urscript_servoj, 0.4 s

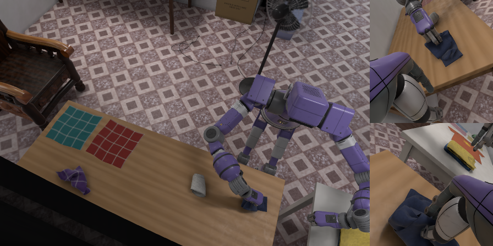R joints 91 28 -64 86 94 -73 -51, 509 -11 862, 0 3 -100, -14 99 3, 7, tips 15 29 125, 25 51 126, 7 52 126, -10 43 56. L joints 77 55 -28 92 96 -91 -49, 504 272 953, -1 0 -100, -26 97 0, 17, tips 15 -24 124, 15 -69 125, 7 -44 74, -10 -40 66. Torso joints 387. Base. Camera 964 -211 2184, -47 -21 -86, -43 90 1
servoj([1.5886, 0.4974, -1.1116, 1.4925, 1.6326, -1.2766, -0.8978]) # right
rq_move(237) # right
set_thumb([0.015, 0.029, 0.125]) # right
set_index([0.025, 0.051, 0.126]) # right
set_middle([0.007, 0.052, 0.126]) # right
set_ring([-0.010, 0.043, 0.056]) # right
servoj([1.3499, 0.9640, -0.4912, 1.6137, 1.6817, -1.5899, -0.8502]) # left
rq_move(209) # left
set_thumb([0.015, -0.024, 0.124]) # left
set_index([0.015, -0.069, 0.125]) # left
set_middle([0.007, -0.044, 0.074]) # left
set_ring([-0.010, -0.040, 0.066]) # left
set_torso([0.387])
set_base([0.000, 0.000, 0.0000])

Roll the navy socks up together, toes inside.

servoj([1.7156, 0.4212, -1.2264, 1.4967, 1.5010, -1.3996, -0.7475]) # right
rq_move(255) # right
set_thumb([0.016, 0.047, 0.121]) # right
set_index([0.023, 0.044, 0.123]) # right
set_middle([0.006, 0.044, 0.122]) # right
servoj([1.3475, 0.9639, -0.4915, 1.6128, 1.6813, -1.5882, -0.8518]) # left
set_index([0.015, -0.070, 0.125]) # left
set_middle([0.006, -0.045, 0.074]) # left
